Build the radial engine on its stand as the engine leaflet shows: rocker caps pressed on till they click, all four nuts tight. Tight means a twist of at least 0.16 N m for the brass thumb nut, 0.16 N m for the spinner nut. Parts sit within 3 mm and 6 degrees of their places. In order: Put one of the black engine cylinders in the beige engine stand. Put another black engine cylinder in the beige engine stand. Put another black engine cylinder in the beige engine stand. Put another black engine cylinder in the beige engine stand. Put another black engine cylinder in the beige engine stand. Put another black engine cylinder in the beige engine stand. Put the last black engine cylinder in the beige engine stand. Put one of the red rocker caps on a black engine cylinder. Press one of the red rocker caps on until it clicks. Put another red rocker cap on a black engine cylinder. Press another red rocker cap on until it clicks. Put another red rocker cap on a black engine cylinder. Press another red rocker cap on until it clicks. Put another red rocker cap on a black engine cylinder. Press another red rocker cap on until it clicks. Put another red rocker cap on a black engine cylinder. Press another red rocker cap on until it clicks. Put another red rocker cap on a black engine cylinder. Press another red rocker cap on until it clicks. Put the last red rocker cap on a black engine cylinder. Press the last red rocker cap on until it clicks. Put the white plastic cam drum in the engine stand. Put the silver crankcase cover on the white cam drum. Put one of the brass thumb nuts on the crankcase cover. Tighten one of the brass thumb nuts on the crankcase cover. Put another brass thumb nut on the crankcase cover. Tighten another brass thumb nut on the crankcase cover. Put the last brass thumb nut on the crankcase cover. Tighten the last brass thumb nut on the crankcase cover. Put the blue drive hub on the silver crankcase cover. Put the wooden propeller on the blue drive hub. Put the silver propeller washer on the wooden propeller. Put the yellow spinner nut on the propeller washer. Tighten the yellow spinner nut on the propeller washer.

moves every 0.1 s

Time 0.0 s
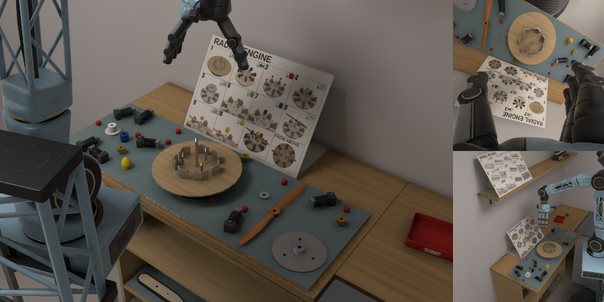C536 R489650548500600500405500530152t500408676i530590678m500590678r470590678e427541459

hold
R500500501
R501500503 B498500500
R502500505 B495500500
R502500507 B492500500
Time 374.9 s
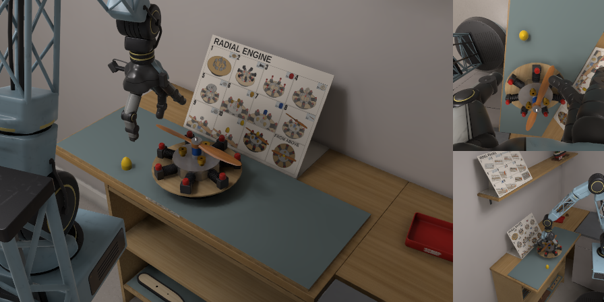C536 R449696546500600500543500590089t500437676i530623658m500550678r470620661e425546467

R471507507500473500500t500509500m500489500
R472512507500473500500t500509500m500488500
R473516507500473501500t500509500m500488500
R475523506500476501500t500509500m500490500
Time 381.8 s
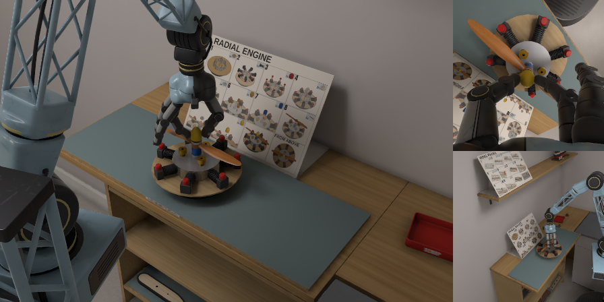C536 R481698538502600502400502500024t500472675i530596676m500520678r470595676e444548462

R500501502499542500500
R500501502500544500500
R501501502500545500500
R501501502500545500500
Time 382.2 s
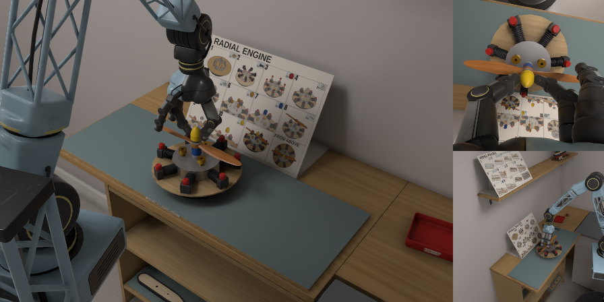C536 R481698539502600500420502560024t500472675i530596676m500520678r470595676e441549466

R501501502500544500500
R501500501500544500500
R502501501500545500500
R502501501500545500500
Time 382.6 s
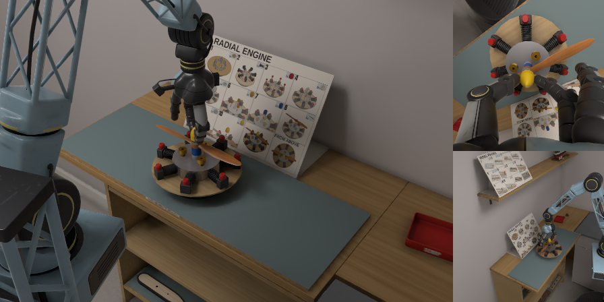C536 R482698539501600498474502596024t500472675i530596676m500520677r470595676e439549468

R502501501500545500500
R502501500500546500500
R502501500500547499500
R502501500500547499500
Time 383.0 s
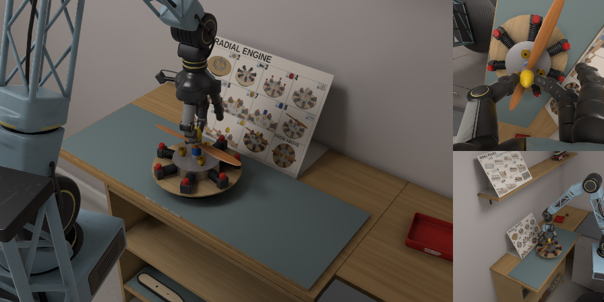C536 R482698539500600497540502592024t500472675i530596676m500520677r470595676e436549471

R502501500500546500500
R502501499501546500500
R502501499501546499500i500498500m500490497r500499500
R502501499500547499500
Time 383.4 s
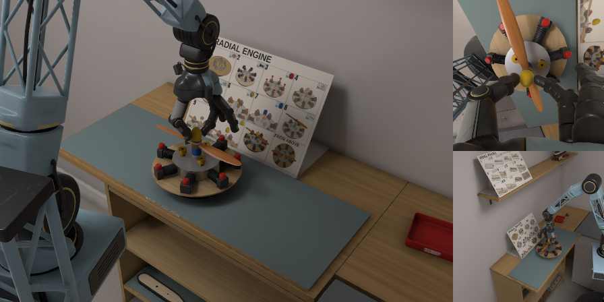C536 R483698539499600498589502545024t500472675i530595676m500520677r470595676e434549473

R502501499500547500500
R502501498500546500500
R501501498500546500500
R501501498500547500500
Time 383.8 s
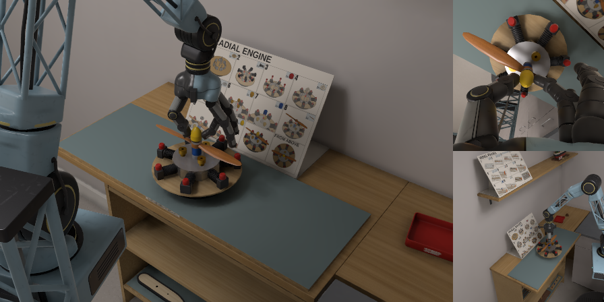C536 R483698538497600499598503479024t500472676i530594676m500519677r470594676e431550475

R500501498500547499500
R500501498500546499500e494500501
R500501499500546499500
R500501499500545500500
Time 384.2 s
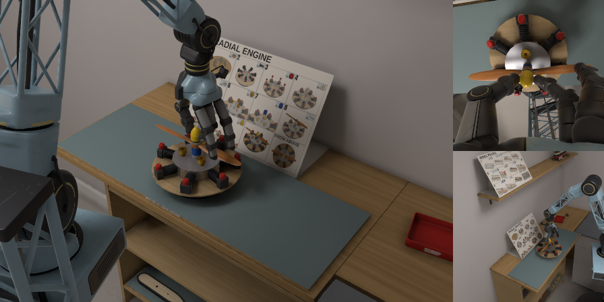C536 R483698537498600501562502421024t500471676i530594676m500519678r470594676e428550475

R499501499500540500500
R500501499500525500500
hold
hold
